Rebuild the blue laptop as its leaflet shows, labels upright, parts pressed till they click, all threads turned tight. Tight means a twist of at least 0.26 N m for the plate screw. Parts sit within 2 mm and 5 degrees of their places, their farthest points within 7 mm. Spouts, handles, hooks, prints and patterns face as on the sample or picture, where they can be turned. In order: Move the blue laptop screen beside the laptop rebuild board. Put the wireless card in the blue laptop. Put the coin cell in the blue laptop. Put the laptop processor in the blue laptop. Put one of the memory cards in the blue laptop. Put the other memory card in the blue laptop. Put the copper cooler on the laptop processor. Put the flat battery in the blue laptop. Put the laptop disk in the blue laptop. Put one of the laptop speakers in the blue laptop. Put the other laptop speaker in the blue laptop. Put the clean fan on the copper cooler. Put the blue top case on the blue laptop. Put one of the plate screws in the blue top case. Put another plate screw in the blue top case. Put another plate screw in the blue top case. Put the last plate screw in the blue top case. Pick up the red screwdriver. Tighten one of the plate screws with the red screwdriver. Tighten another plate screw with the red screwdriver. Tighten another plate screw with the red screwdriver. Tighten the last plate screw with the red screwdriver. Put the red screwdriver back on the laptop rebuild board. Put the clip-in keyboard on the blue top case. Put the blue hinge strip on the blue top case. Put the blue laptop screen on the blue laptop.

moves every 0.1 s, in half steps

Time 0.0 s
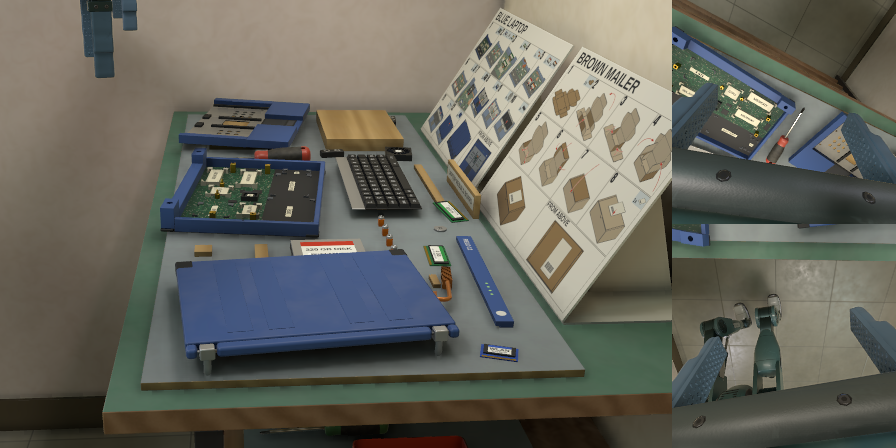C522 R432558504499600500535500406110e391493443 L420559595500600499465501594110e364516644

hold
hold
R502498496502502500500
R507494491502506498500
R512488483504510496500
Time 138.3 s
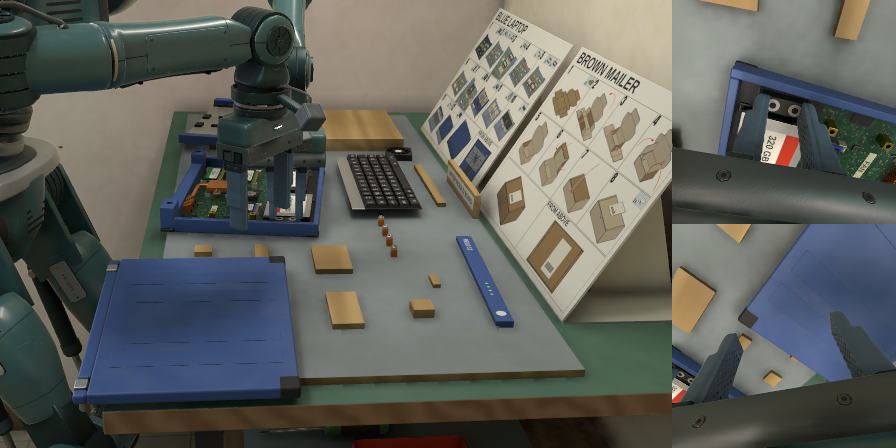C522 R480601498500600500448500414078e421546451 L486620548500600499400500495023e478537618

hold
L500502500
L500504500
L500508500
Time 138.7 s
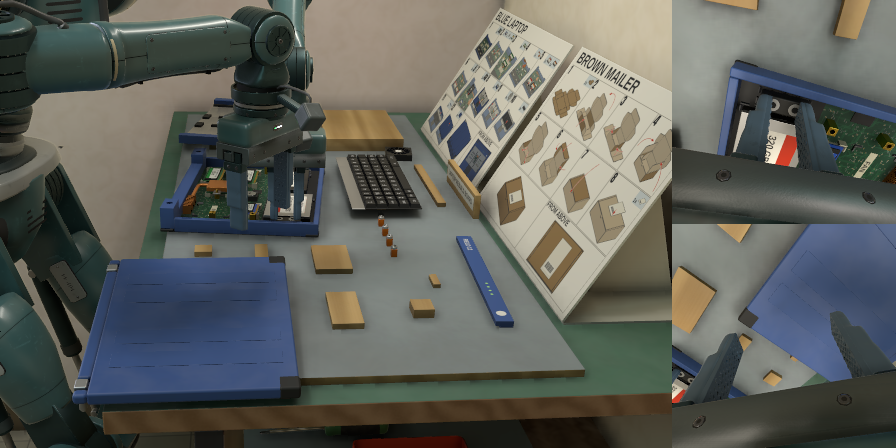C522 R480601498500600500448500414078e421546451 L486621548500600499400500495023e478538618

L500510500
L500514500
L500522500
L500528500
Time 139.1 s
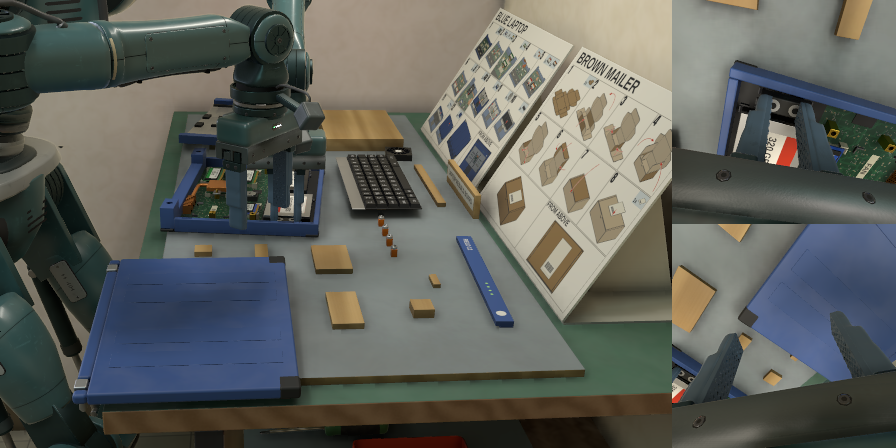C522 R480601498500600500448500414078e421546451 L486621548500600499400500495023e478538618

L500532500
L500534500
hold
hold
L500516500
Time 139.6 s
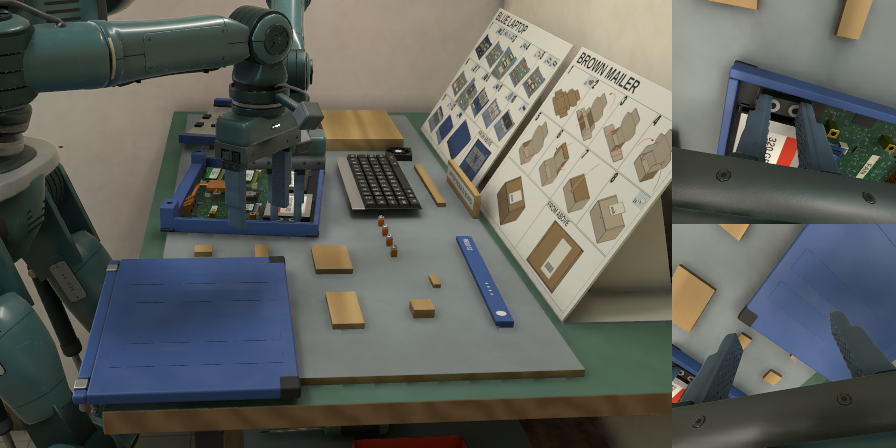C522 R480601498500600500448500414078e421546451 L486621548500600499400500495023e478538618

L500496500
L500472500
L502448504500496500537
L513440526500488498500
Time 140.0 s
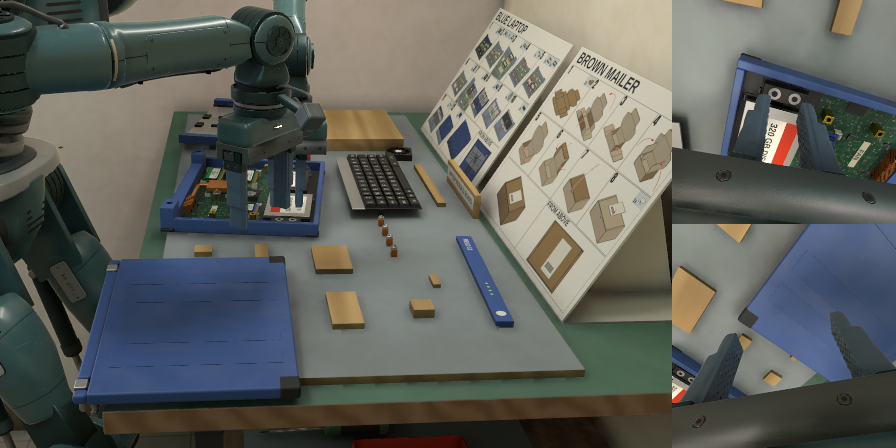C522 R480601498500600500448500414078e421546451 L487614549500600499400500493030e478535619

L528446551500478500500
L542466575500470500500
L551486588500466500500
L552498594500464500500
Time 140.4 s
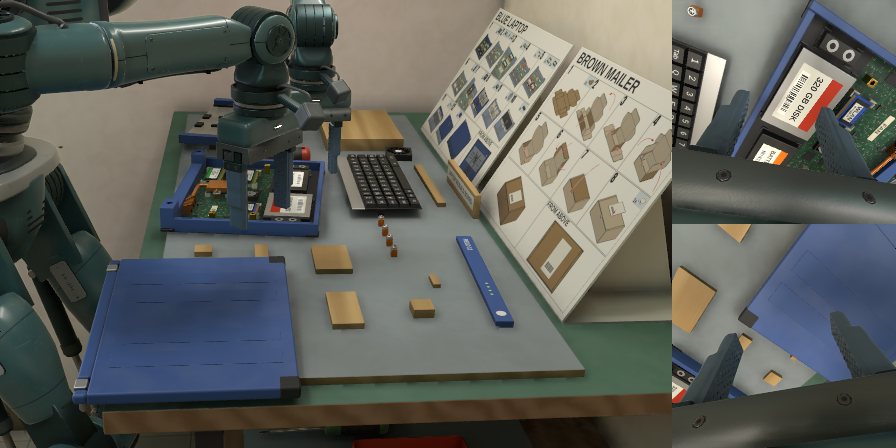C522 R480601498500600500448500414078e421546451 L496608566500600499404500471060e478530633

L552500594500462500500
L552502594500460500500e490496567
L554500595500458500500e487492563
L554500593500456500500
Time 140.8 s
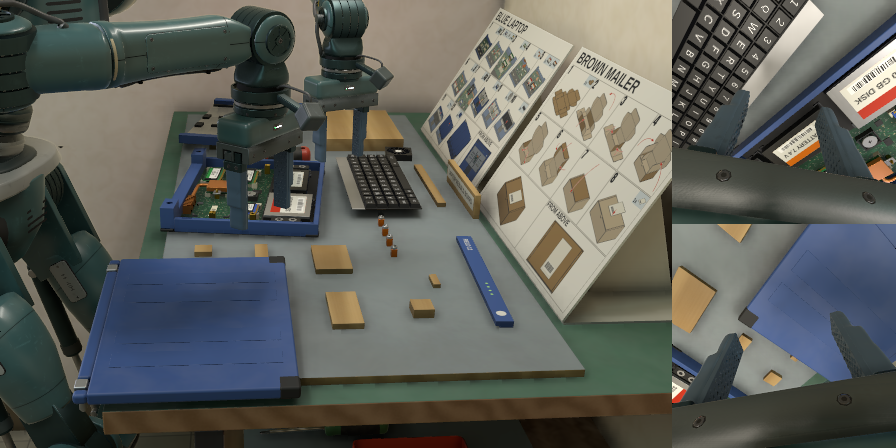C522 R480601498500600500448500414078e421545451 L505608584501600499415500447060e476529649

L552500592500454500500
L552500594502454500500
L554500595502454500500
L554500595500456500500
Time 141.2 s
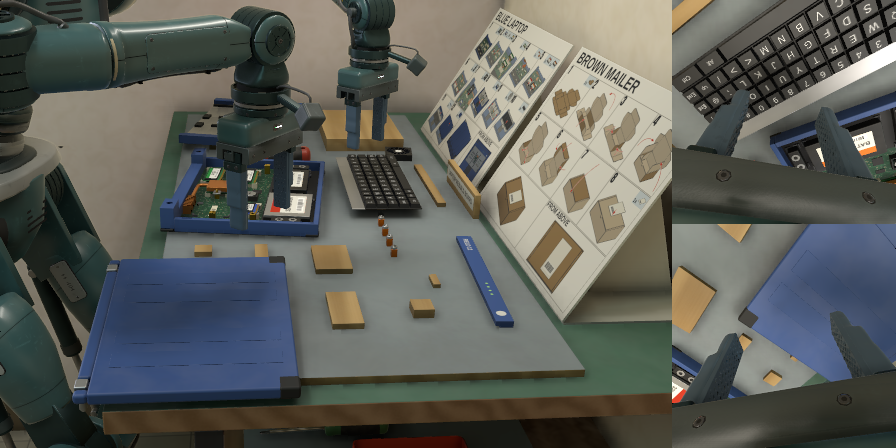C522 R480601498500600500448500414078e421546451 L518608607500600500442500419060e472530660

L552502594500456500500
L552500594500456500500
L552500592500458500500
L554500593500462500500
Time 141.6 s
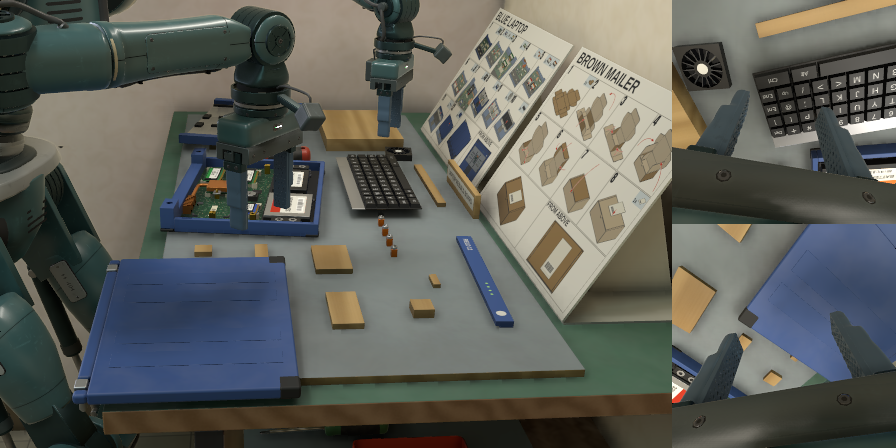C522 R480601498500600500448500414078e421546451 L529608627500600499470499405060e469532667

L552502592500464500500
L550506590502468500500e502508496
L545514582502472498500
L530528552500480498500
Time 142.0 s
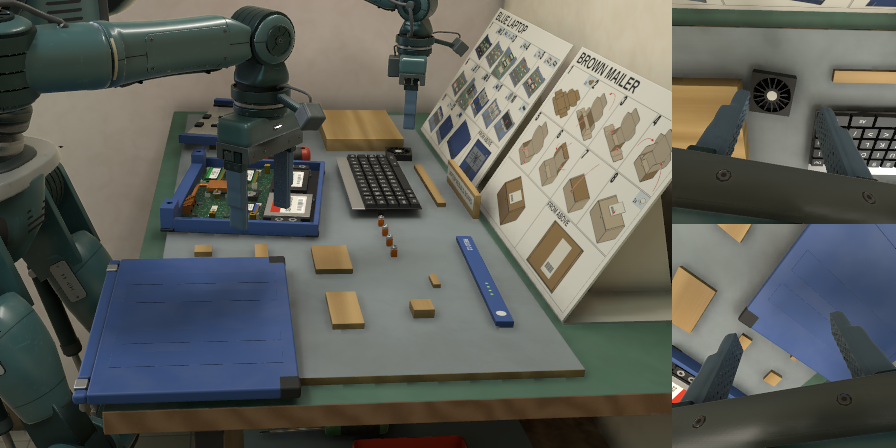C522 R480601498500600500448500414078e421545451 L539610646500600500493500400060e469534667

L514540522500486500500
L504528504
hold
L500500500
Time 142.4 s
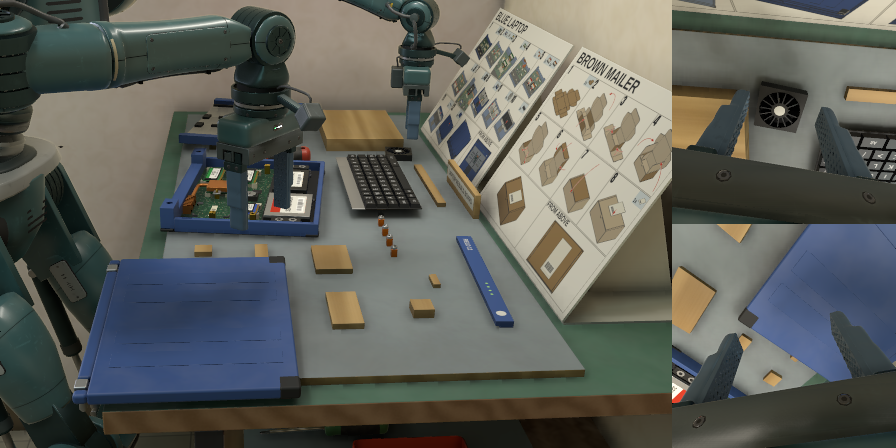C522 R480601498500600500448500414078e421545451 L539615647500600500497500400060e470538666

hold
L500502500
L502516498500498500500
L502530498
L502538498
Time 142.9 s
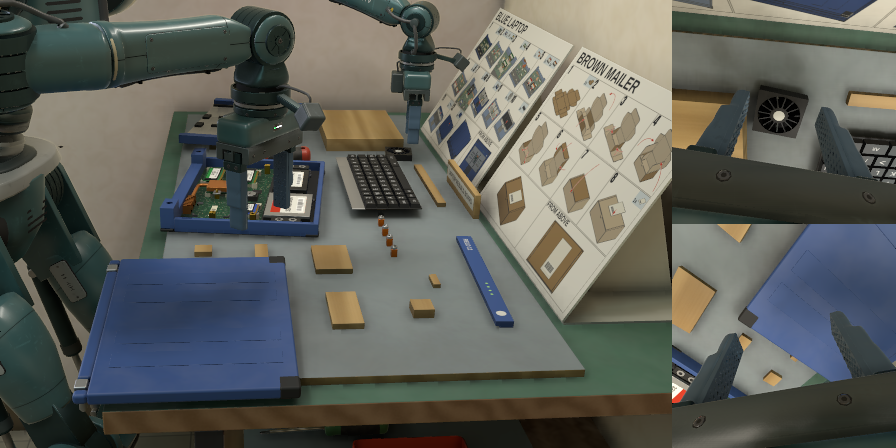C522 R480601498500600500448500414078e421545451 L540618647500600500498500400060e471540665

L502538500500500498500
L502532500
L502522500
L500512500
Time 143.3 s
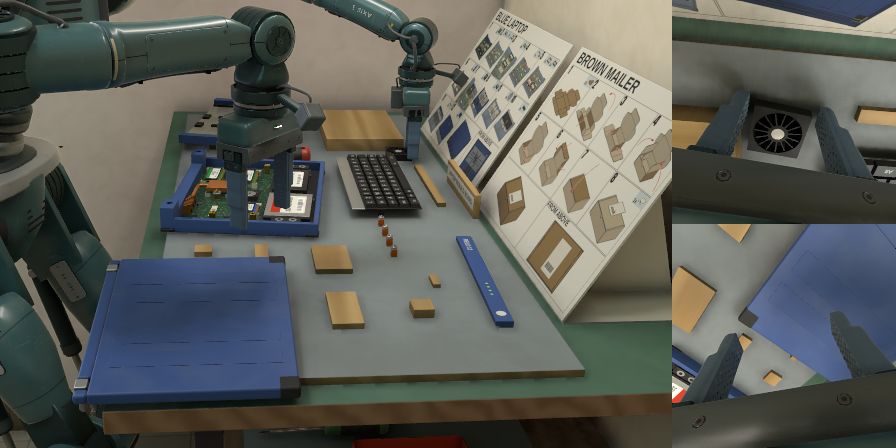C522 R480601498500600500448500414078e421545451 L540625647501600500498500400060e471544663

hold
L500500500
L500498500500500500478
L500500498
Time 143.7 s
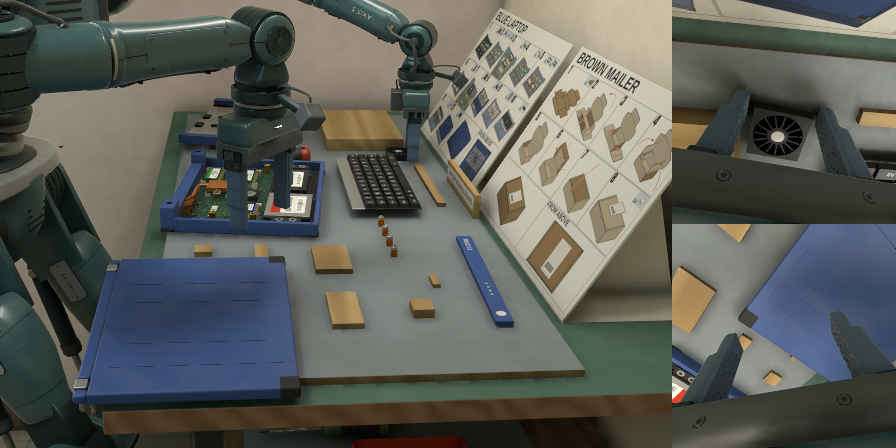C522 R480601498500600500448500414078e421545451 L540625647501600500498500400056e471544663

L500500500
hold
hold
hold
L500478500
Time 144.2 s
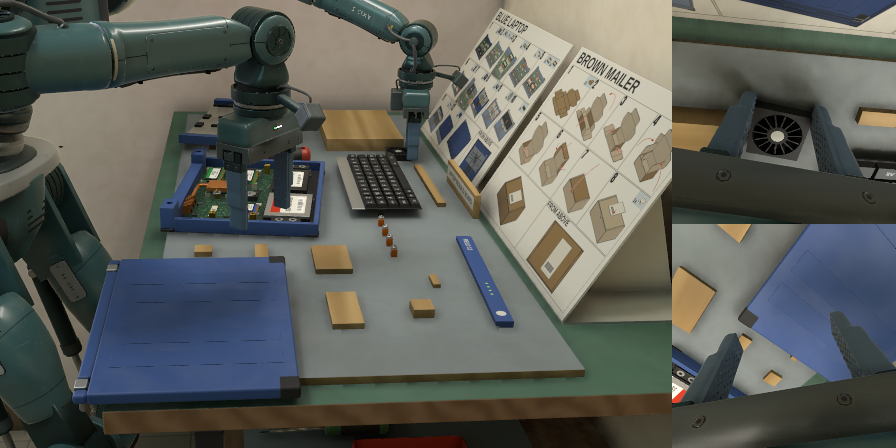C522 R480601498500600500448500414078e421545451 L540625647501600500498500400049e471544663

L498452498
L491428491
L480420480
L459440455
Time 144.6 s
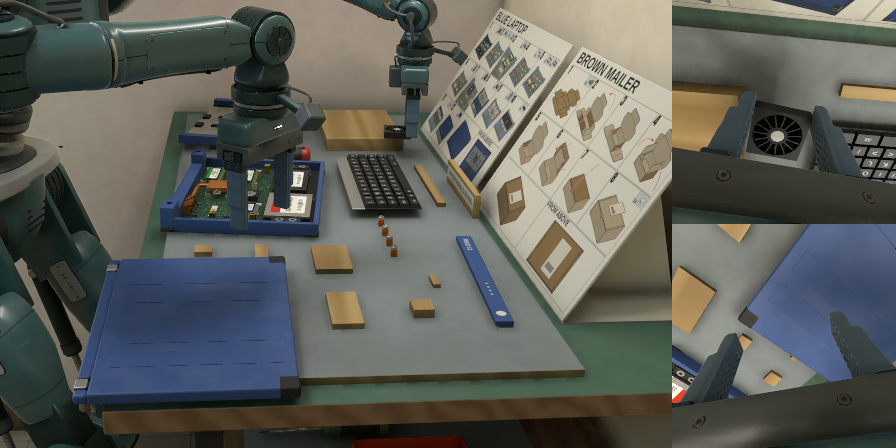C522 R480601498500600500448500414078e421545451 L538612645501600500498500400049e469536668

L439470435
L430492426
L428498422e493474505
L428500422e498478498
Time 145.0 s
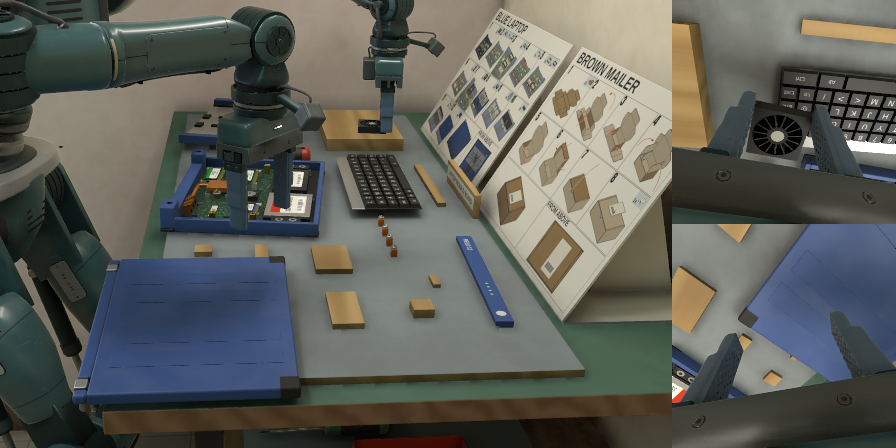C522 R480601498500600500448500414078e421546451 L525608630501600500498500400049e466530672

L428500422
L428502422500498502500
L428500422
L428500422
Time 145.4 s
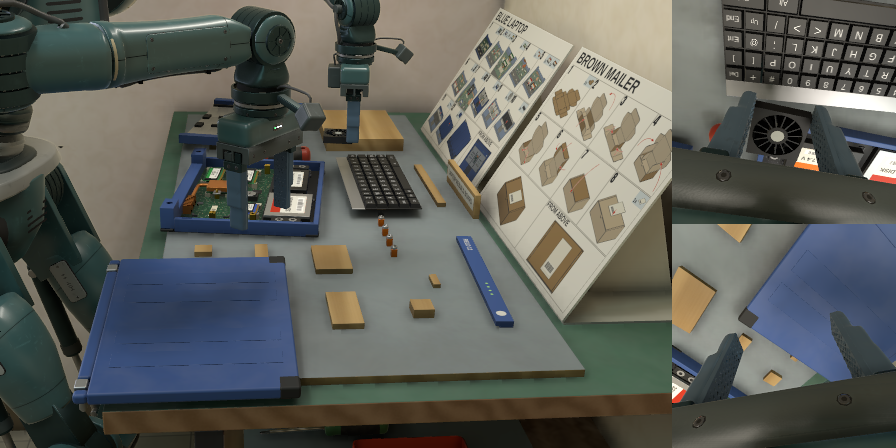C522 R480601498500600500448500414078e421546451 L509608612501600500498500400049e467527669

L428500422
L428502422
L428500424e519488452
L428500424500498500500e520486444
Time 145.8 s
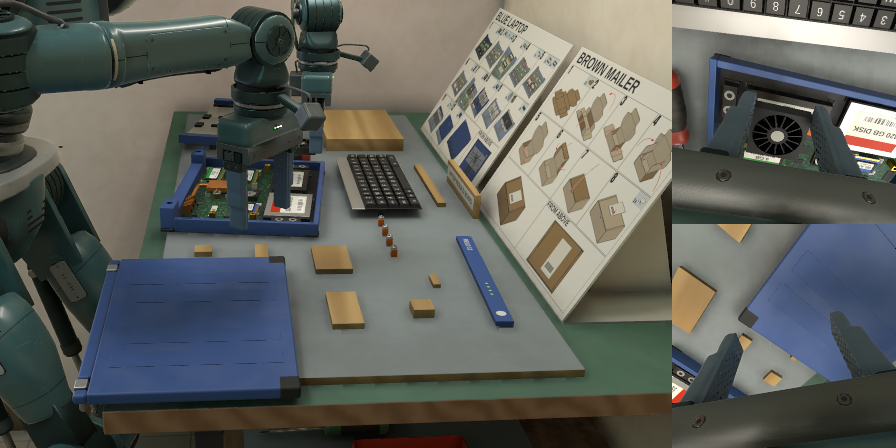C522 R480601498500600500448500414078e421545451 L494608595501600500498500400049e471525661

L428500424e519486440
L428502422
L428500424
L428500422
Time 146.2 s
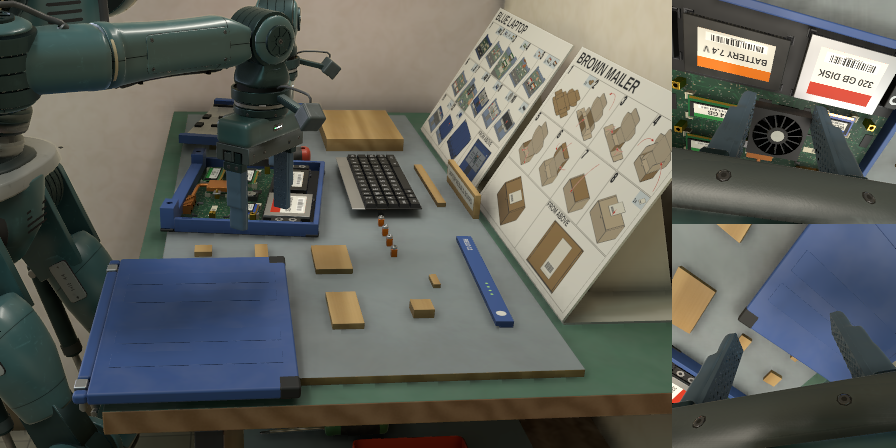C522 R480601498500600500448500414078e421546451 L479608578501600500499500400049e475523647

L430504424
L437520431
L448536444
L470544466
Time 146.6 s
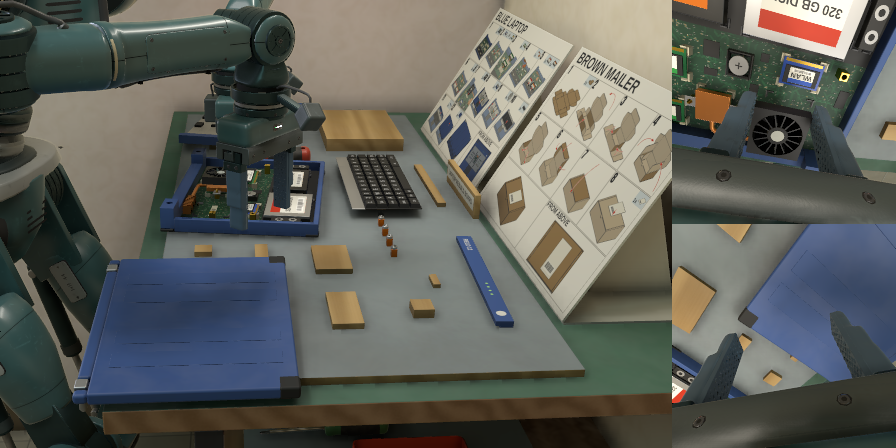C522 R480601498500600500448500414078e421546451 L465612563501600500499500400049e477526630

L489544489
L500528500
hold
hold
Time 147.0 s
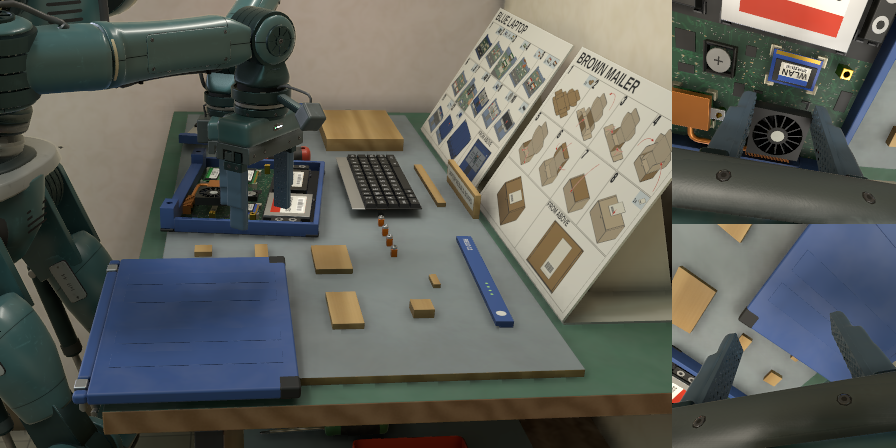C522 R480601498500600500448500414078e422546451 L464618562500600499499499400049e478529628

hold
L500508502
L498514504500502500500
L498516502
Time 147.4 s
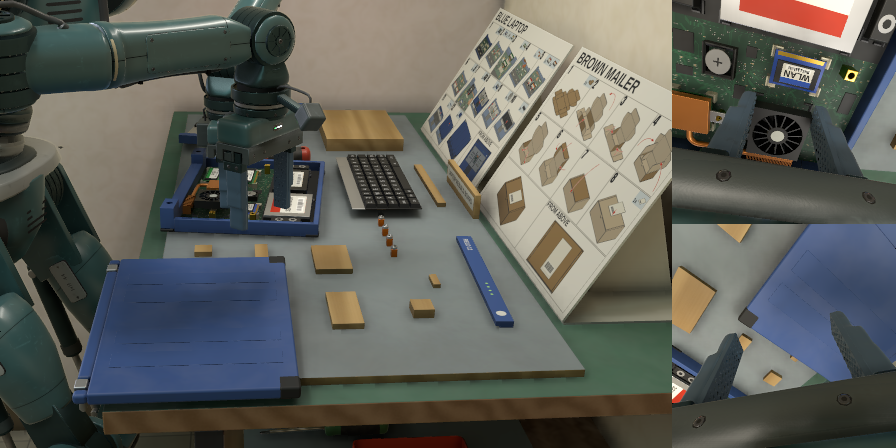C522 R480601498500600500448500414078e421546451 L464620562500600499499499400049e478530628

L500514500
L500508500
hold
hold
L500502500
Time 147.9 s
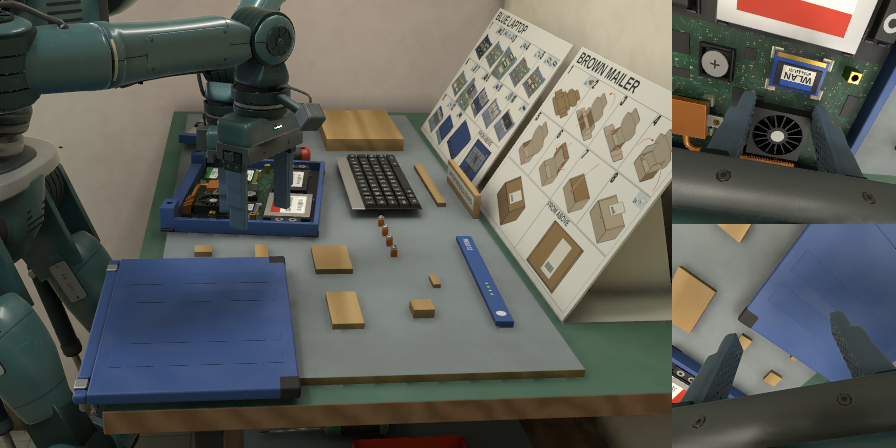C522 R480601498500600500448500414078e421546451 L464621562501600499498499400049e478531627

L498506500
L498506500
L500504500
hold
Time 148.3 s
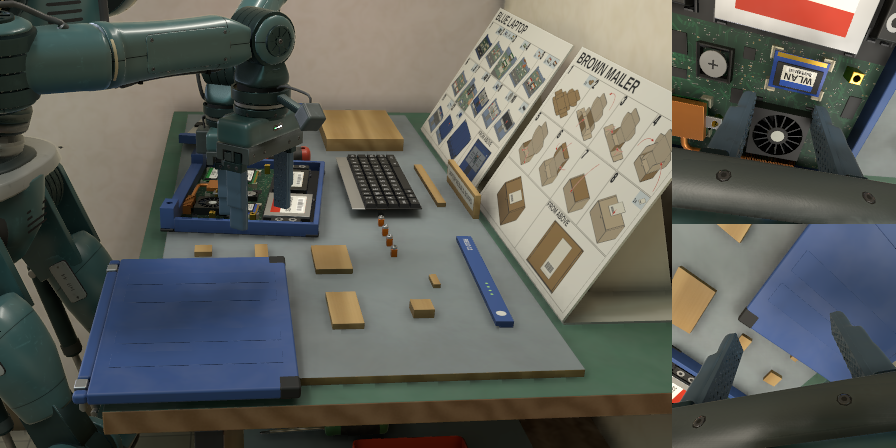C522 R480601498500600500448500414078e421546451 L464622562501600499498499400049e478532627

hold
hold
L500500500500500500510
L500500500500500500507
hold
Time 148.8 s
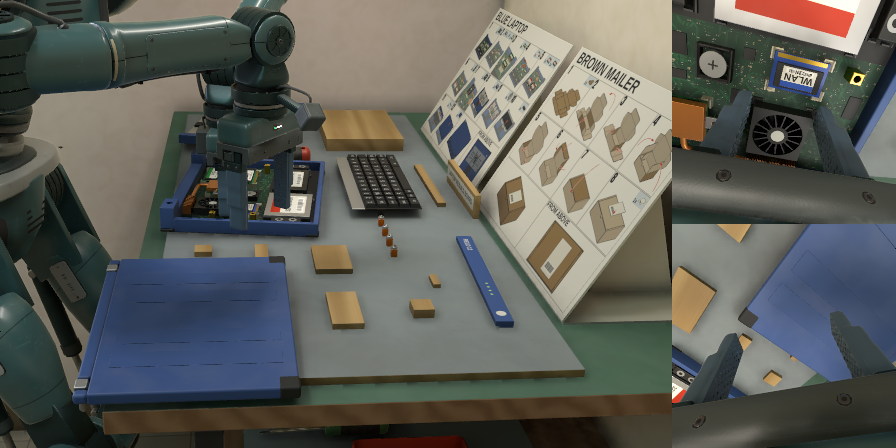C522 R480601498500600500448500414078e421546451 L464623562501600499498499400056e478532627

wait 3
L500498500
L500494500
L500490500
L500488500
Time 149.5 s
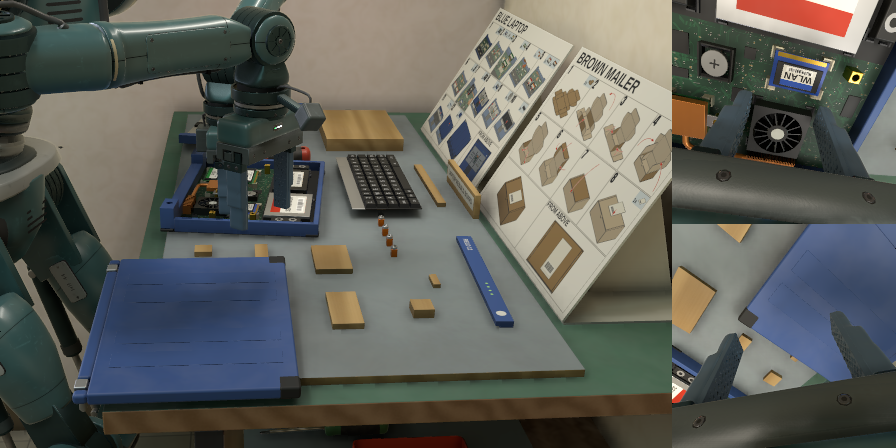C522 R480601498500600500448500414078e421546451 L464621562501600499498499400056e478532627

L500490500
hold
hold
hold
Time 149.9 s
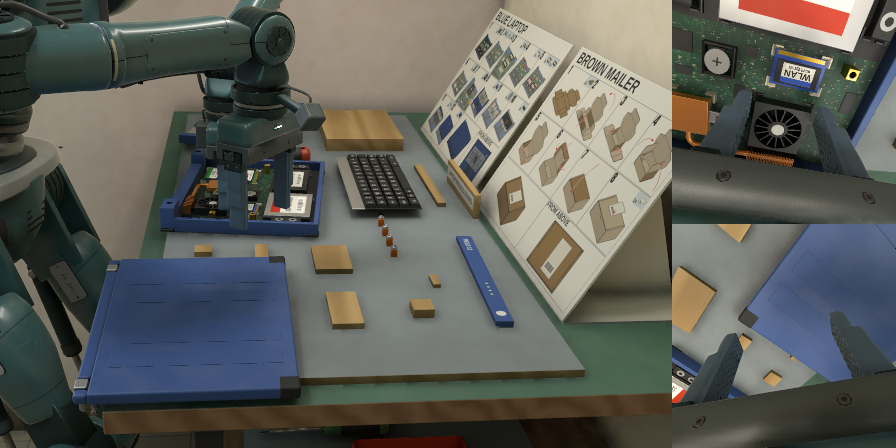C522 R480601498500600500448500414078e421546451 L464620562501600499498499400056e478531628

L486500500500500500474e499494492
L474500501e499490492
L470500501
L476502501
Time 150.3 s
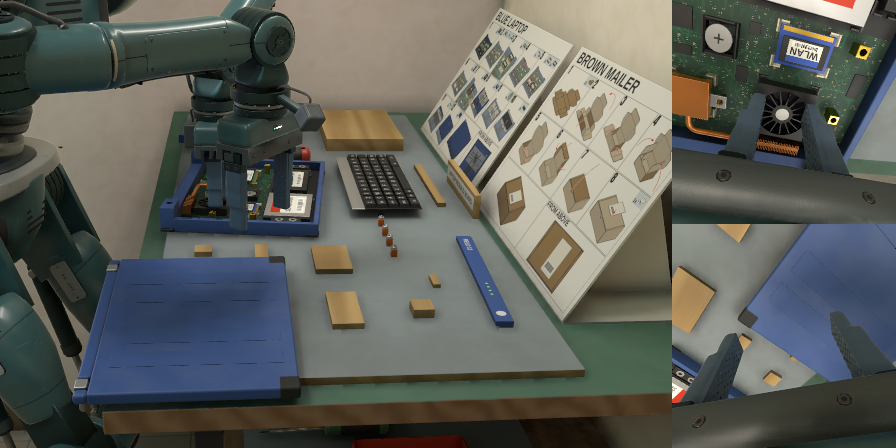C522 R480601498500600500448500414078e421546451 L458620562501600499498499400030e478530626

L486502500
L494504499
L498508500
L500512500
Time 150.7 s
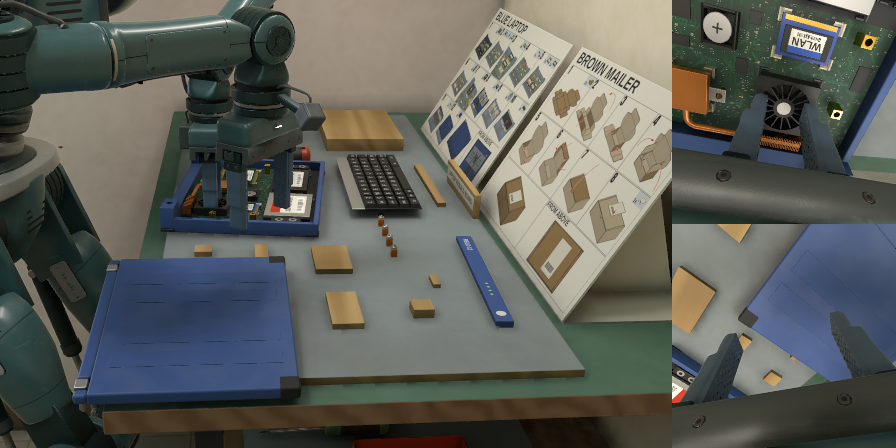C522 R480601498500600500448500414078e421546451 L457621562501600499498499400030e478530625

L500516500
L500522500
L500528500
L500534500
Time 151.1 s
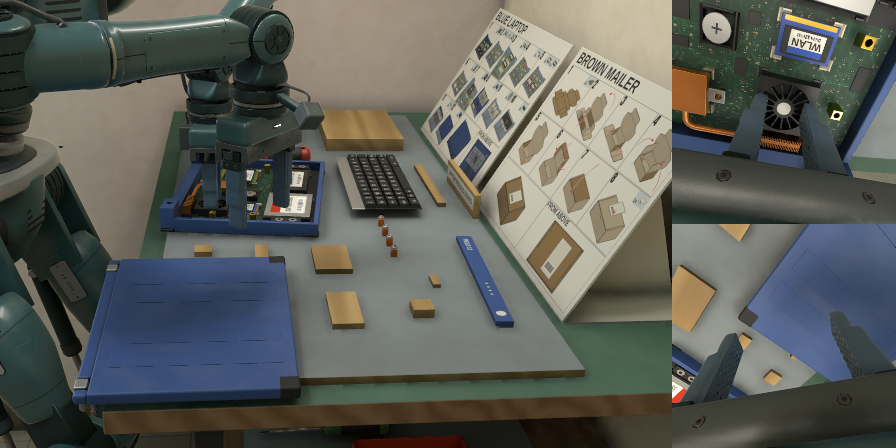C522 R480601499500600500448500414078e421546451 L457621562501600499498499400030e478530625

hold
L500536502
hold
hold
L500540500
L500542500
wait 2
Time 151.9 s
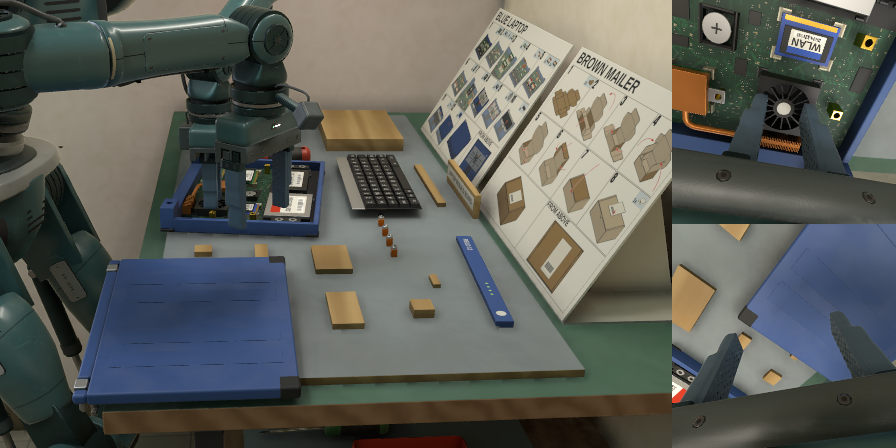C522 R480601499500600500448500414078e421546451 L457621562501600499498499400030e478531625

R500504480500524500460 L500520500
R496506461500550500460 L500498500
R493504453500564500460 L498474500
R491500459500568500500 L502450504498502500540
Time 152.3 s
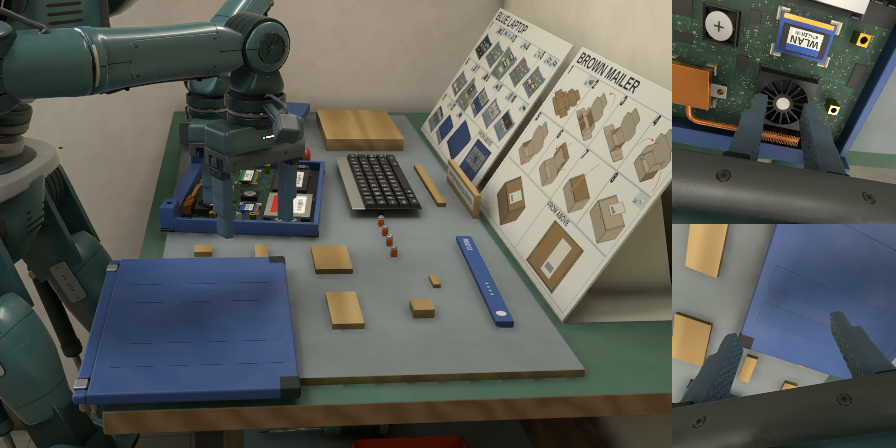C522 R479602491500600500421500438076e417546449 L457617562500600499498499400030e478530626

R492502463500570500500 L513438530498506500540
R494504463500570500460 L528442555500508500540
R494504463500570500460 L539464579502510500540e488468591
R492504463500570500466 L544484591500512500532e482484605
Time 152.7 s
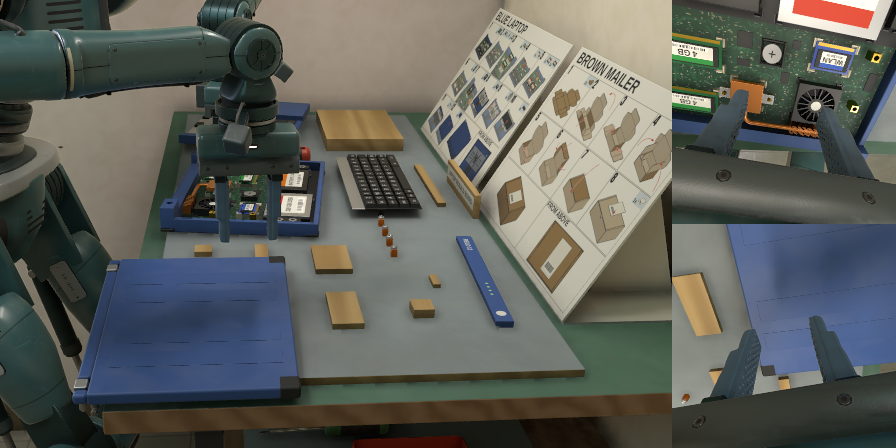C522 R478602483500600500401500486040e412546447 L463607575500600499492499400066e476522640

R492506461500572500500 L547496598500514500500e476494608
R492506461500570500500 L547498600500516500500e466496605
R493506459500564500500 L547498600502518500500e461502600
R492504461500552500500 L547496598502516500500e455506598
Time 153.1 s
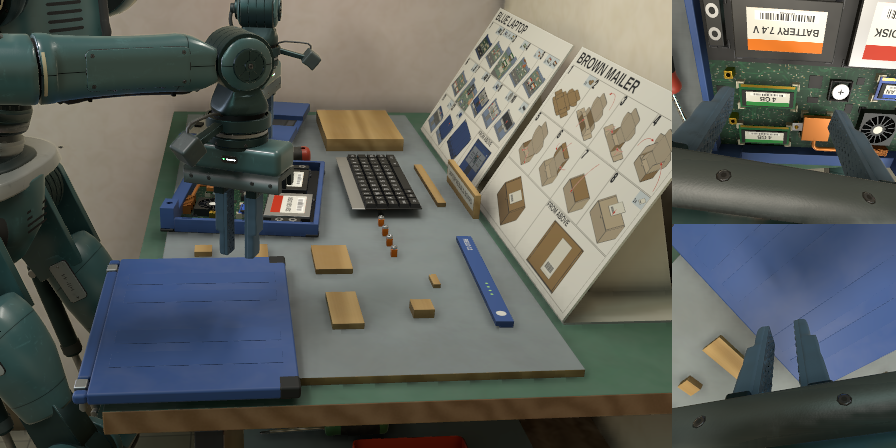C522 R476603474500600500406500535019e408546445 L473607597500600499480499402084e469521663

R494502477500530500500 L547498598500516500500e450510589
L547498598500518500500
R500500500 L547496598502518498500e445524578
L547496598502518498500e444530570
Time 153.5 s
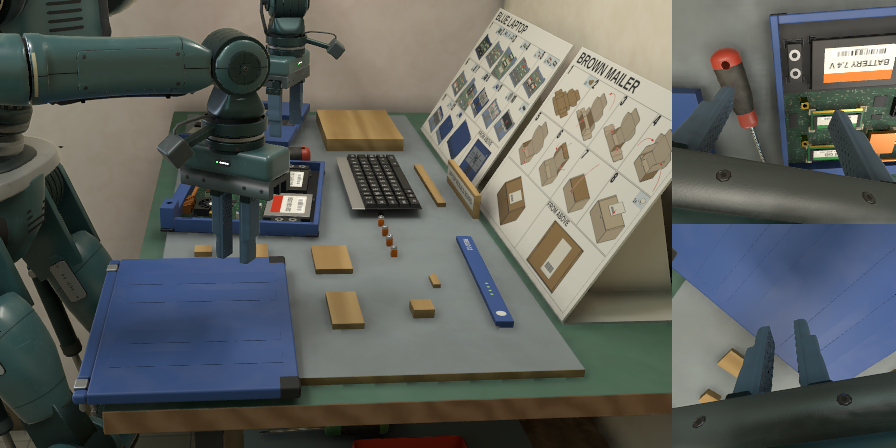C522 R476603472500600500410500543019e406546444 L483606618501600499468499405084e457525682

L547498598502518500500
R500502500500500500500 L547498598500516500500
L547496598500516500500
L547496598500516500500
